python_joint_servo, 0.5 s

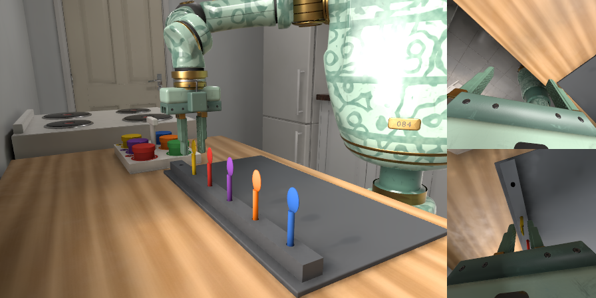R joints 85 69 -97 110 107 -90 10, 414 -357 86, 0 0 -100, -85 52 0, 26. L joints 77 52 -66 104 126 -126 93, 470 279 187, 0 0 -100, 0 -100 0, 110. Torso joints 370. Base. Camera 906 28 234, -82 -52 -24, -53 85 -2
right.servo_j([1.482, 1.210, -1.692, 1.926, 1.867, -1.568, 0.182])
right.gripper.move(0.026)
left.servo_j([1.347, 0.911, -1.159, 1.812, 2.197, -2.206, 1.627])
left.gripper.move(0.110)
torso.move(0.370)
base.move(0.000, 0.000, 0.000)

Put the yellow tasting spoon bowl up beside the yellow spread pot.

right.servo_j([1.450, 1.202, -1.696, 1.911, 1.829, -1.528, 0.167])
